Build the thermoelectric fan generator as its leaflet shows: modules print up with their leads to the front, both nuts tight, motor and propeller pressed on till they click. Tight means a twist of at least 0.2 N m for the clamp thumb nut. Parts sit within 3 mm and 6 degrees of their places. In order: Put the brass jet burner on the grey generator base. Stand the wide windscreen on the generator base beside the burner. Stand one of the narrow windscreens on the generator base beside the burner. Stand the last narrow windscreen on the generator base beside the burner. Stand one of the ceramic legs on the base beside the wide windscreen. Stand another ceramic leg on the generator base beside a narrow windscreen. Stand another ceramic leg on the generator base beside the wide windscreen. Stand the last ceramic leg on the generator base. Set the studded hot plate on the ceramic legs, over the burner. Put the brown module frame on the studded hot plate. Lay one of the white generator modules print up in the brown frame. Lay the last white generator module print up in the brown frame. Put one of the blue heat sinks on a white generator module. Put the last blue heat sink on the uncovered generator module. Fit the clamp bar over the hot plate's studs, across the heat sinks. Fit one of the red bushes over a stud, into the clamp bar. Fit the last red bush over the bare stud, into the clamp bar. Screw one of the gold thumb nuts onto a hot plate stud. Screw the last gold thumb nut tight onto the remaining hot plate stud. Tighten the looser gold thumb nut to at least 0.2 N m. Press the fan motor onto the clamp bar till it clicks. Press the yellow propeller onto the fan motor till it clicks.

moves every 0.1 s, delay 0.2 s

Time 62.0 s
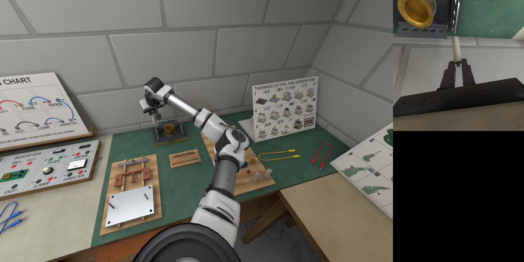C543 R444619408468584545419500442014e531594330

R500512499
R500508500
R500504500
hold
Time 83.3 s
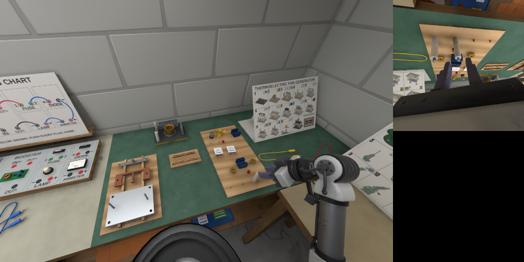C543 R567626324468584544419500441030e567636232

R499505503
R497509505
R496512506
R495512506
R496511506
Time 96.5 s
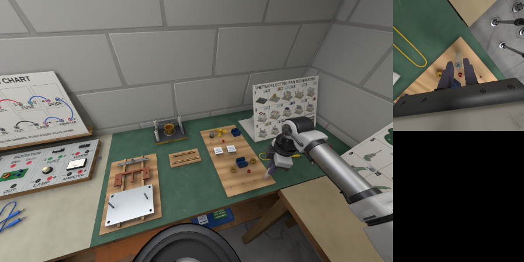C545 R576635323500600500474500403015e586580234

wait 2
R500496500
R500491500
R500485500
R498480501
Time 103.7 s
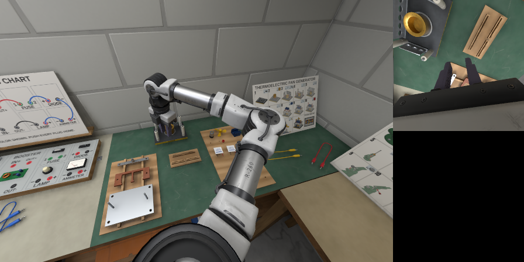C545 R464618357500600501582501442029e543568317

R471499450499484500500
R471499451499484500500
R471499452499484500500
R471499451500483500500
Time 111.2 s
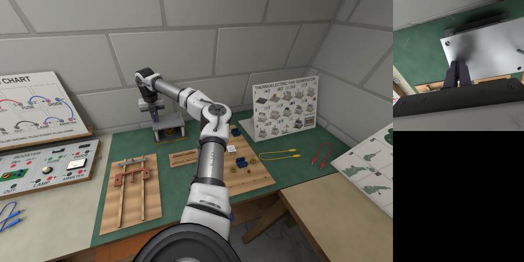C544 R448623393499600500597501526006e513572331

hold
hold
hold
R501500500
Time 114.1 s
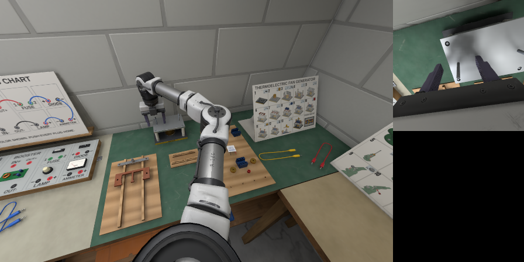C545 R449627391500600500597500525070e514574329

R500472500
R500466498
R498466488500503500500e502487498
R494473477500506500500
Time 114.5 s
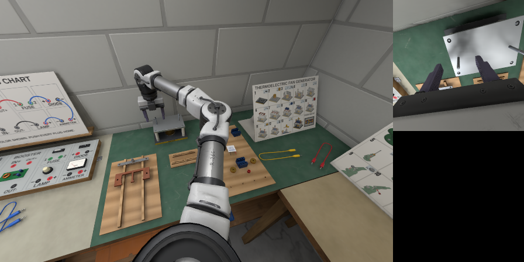C545 R449616391500600500597500525070e513568329

R492487467500512500500
R491499461500517500500
R490508459499522500500
R490512459499524500500
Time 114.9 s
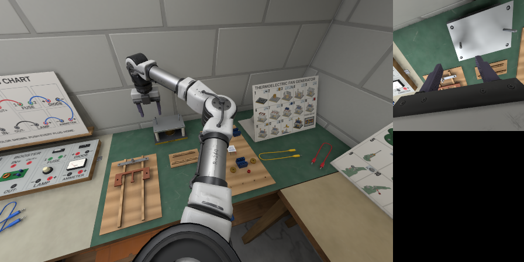C543 R448606387500600501599500514070e520563334

R490514460499526500500
R490515460499526500500
R490516460499526500500
R490516460500526500500
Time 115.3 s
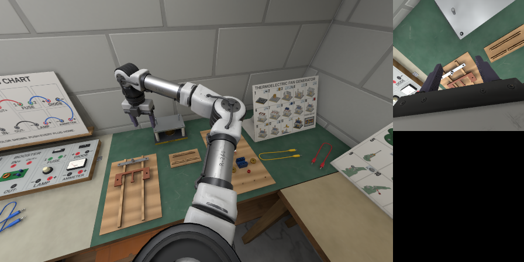C545 R442613364500600501598500479070e522566326

R491516460500526501500
R491516461499526501500
R491518462499526500500
R490520462499526500500
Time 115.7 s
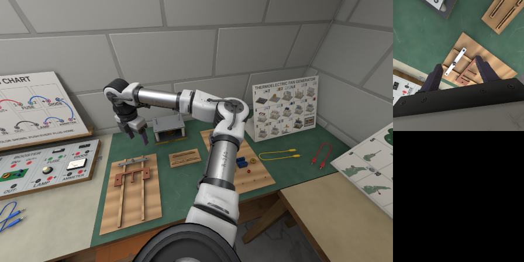C545 R437621346500600501581500441070e524567325

R491522464500526500500
R492523467500526500500
R493523473500525500500
R495521480499524501500
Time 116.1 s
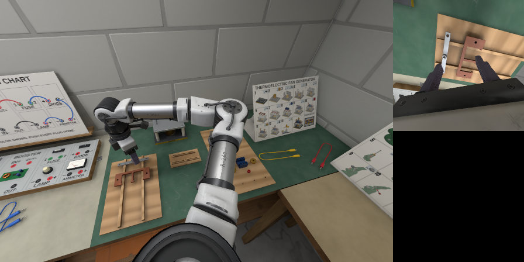C545 R433628332500600500558500418070e522568326

R497518488499519501500
R499515494500514500500
R499511497500507500500
R499508499500503500500
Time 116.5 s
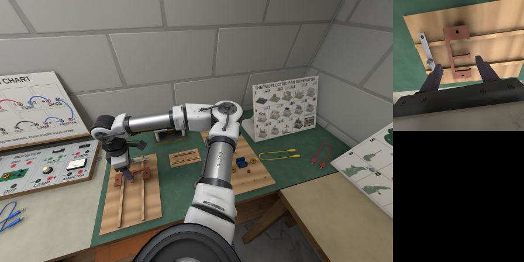C545 R431637325500600500530500405070e521570327

R500504500
hold
hold
hold
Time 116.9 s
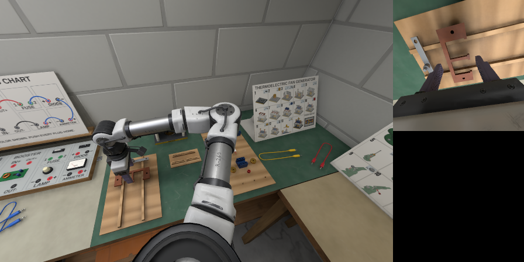C545 R431640325500600500526500403070e520571327

R500504501
R499508501
R499511500
R499511500
R500510500
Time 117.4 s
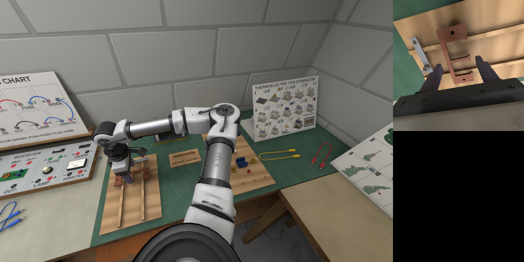C543 R433639331500600500526500404070e522570334

R500508500
R500506500
R500504500
hold
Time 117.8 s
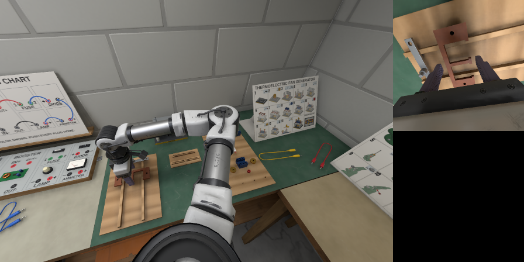C545 R431645325500600500526500403070e520574328

hold
hold
R499500500500500500476
hold
R500500500
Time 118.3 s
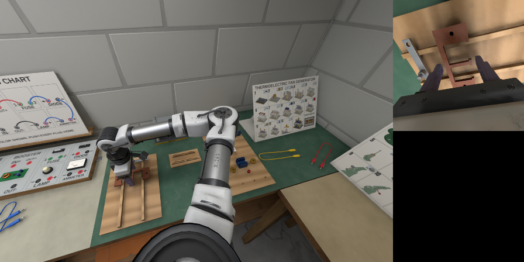C545 R431646325500600500526500403070e520575328

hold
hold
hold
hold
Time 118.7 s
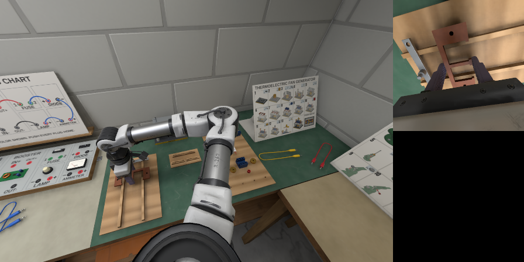C545 R431646325500600500526500403055e520575328

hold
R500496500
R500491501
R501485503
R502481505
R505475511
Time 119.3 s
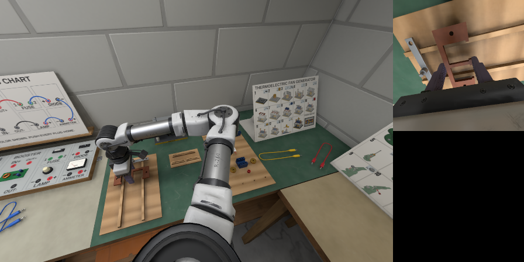C545 R431643325500600500526500403055e520573328

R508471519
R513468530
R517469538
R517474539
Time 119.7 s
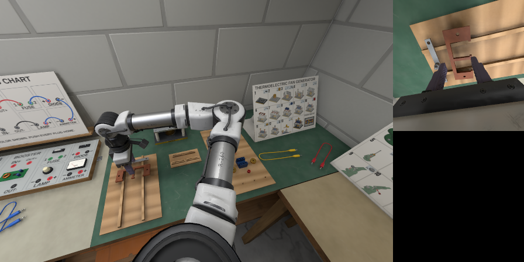C543 R436629339500600500526500404046e526565333

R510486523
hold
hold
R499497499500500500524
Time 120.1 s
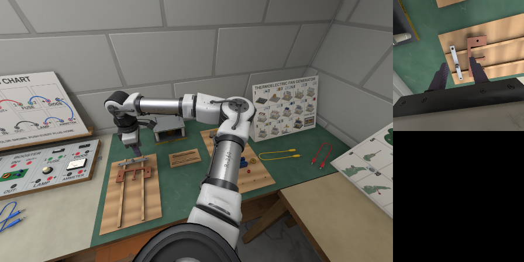C545 R439625343500600500526500403046e527565324

R499495497500501500500
R497497493
R494502488500502500500
R492509484500503500500
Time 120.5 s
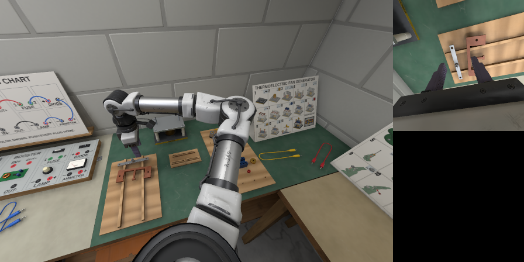C545 R438623341500600500525500403070e526564324

R491515481500503500500
R490520478500503500500
R490523478500503500500
R492521482500503500500
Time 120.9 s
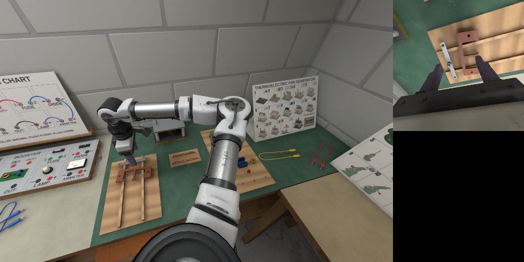C545 R435629334500600500521500402070e524566325

R494519487500503500500
R496515492
R498513495500502500500
R499509498
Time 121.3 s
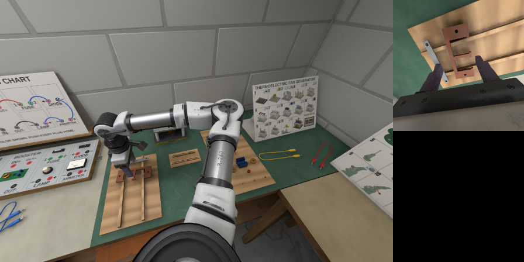C543 R434635334500600500518500402070e523567334

R499507500
R500504500
hold
hold
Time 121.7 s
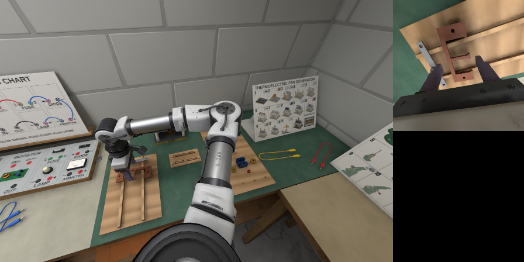C543 R433638334500600500517500401070e522568334

hold
R500503500
R501507500
R501510500
R501511500
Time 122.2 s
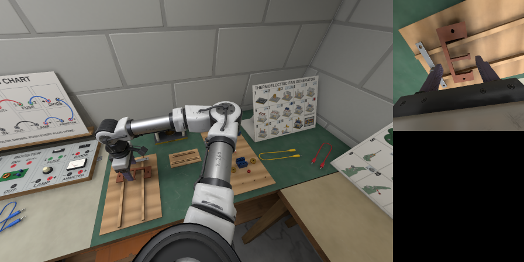C543 R434639334500600500517500401070e522569334

R500510500
R500508500
R500505500
R500503500
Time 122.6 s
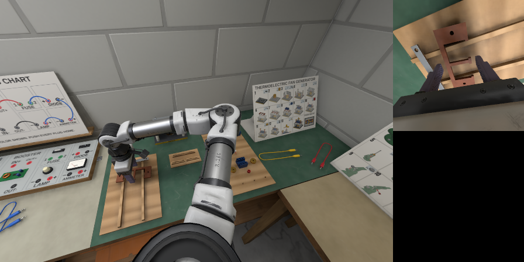C545 R432645328500600500516500401070e520573327

R500502500
hold
hold
hold
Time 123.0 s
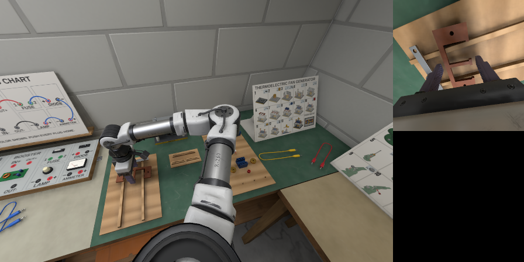C543 R434644334500600500517500401070e522571334

R500500500500500500476
hold
hold
hold
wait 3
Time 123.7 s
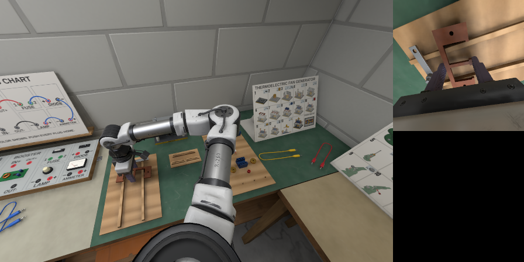C545 R432646328500600500516500401055e520573327

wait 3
R500496500
R500491500
R501485502
R502481505500499500500
R505476511
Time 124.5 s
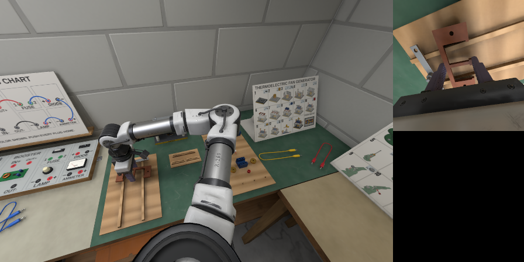C545 R432644328500600500516500401055e521571327

R508472517500499500500
R512469527500498500500
R515468536500498500500
R518470543500498500500
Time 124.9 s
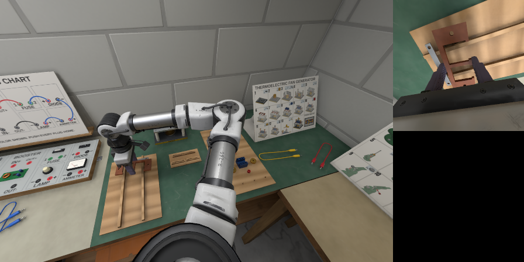C545 R434633333500600500518500402055e524566325

R520473546
R521476547500498500500
R521478548
R521480549501498500500
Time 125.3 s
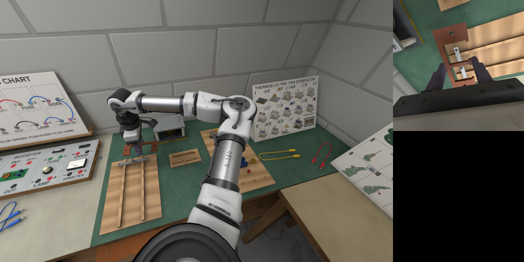C545 R442622351500600500520500402055e528563323

R521481549
R522483550501498499500
R522484550
R520488547500498500500
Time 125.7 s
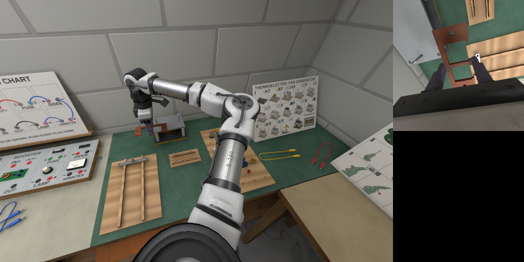C545 R453612373500600500523500403055e527561323

R518493542
R515501534501498500500
R511506526
R506510516
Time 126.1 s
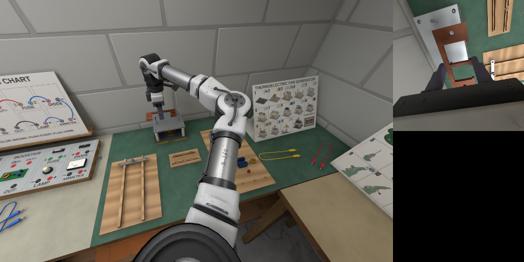C545 R461609390499600499525500403055e522561325

R503511509500499499500
R501510504
R500508501
hold
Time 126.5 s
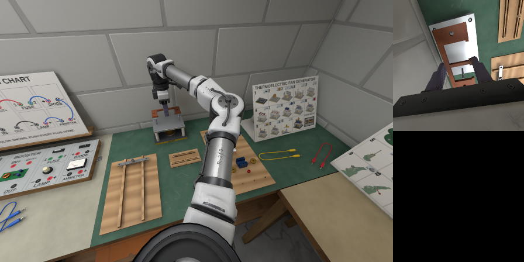C545 R463613395500600500527500404055e519564326

hold
R500500500
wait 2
R500502500
R500505500
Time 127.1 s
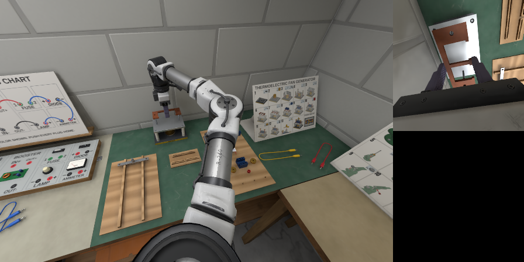C545 R463615395500600500527500404055e520564326

R500506500
R500506500
R500506500
R500506500
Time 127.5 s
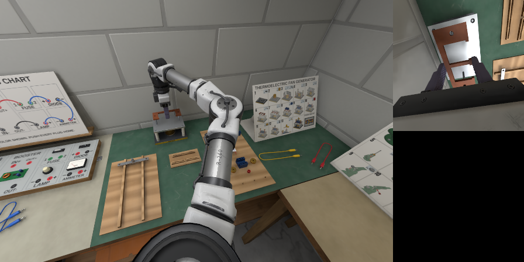C545 R463617395500600500527500404055e520565326

R500506500
R500506500
R500506500
R500506500
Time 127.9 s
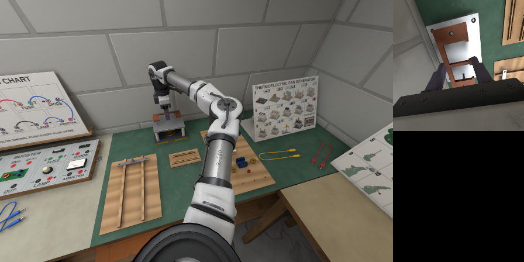C545 R463620395500600500527500404055e520567327

R500506500
R500506500
R500505500
R500505500
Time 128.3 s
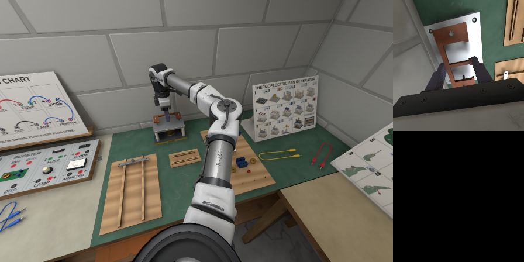C545 R463622395500600500527500404055e520568327

R500506500
R500506500
R500506500
R500506500
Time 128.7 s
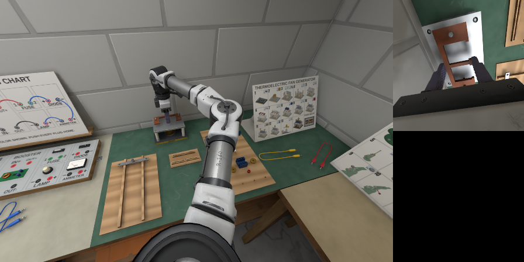C545 R463625395500600500527500404055e521569327

R500506500
R500506500
R500506500
R500506500
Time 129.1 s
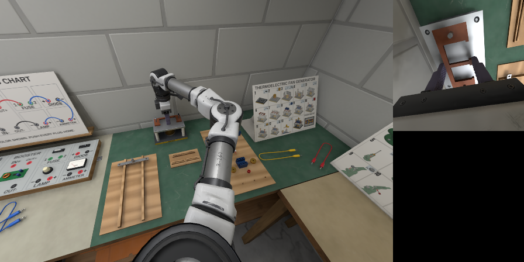C545 R463627395500600500527500404055e521570327

R500505500
hold
hold
R500501500500500500515
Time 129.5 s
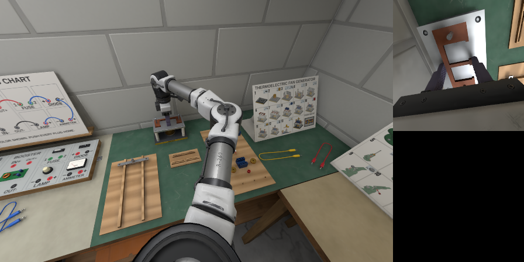C545 R463628395500600500527500404055e521571327

R500501500500500500511
hold
hold
hold
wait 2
